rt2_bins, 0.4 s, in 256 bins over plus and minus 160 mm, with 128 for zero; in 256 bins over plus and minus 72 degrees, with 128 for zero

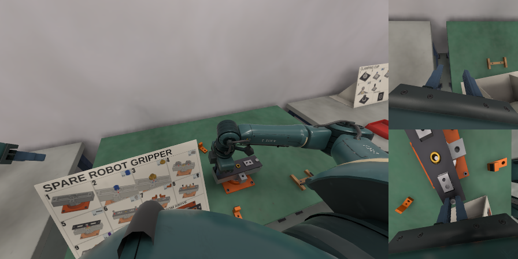R 338 -195 952, 0 1 -100, -99 13 0, 12. L 467 376 1104, 47 -15 -87, -30 -95 1, 48. Base. Head -17 43. Camera 109 -24 1426, 70 -22 -68, -29 -96 0

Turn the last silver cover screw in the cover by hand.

0 128 128 128 128 128 146 203 128 128 128 128 128 128 145 128 128 128 128 128
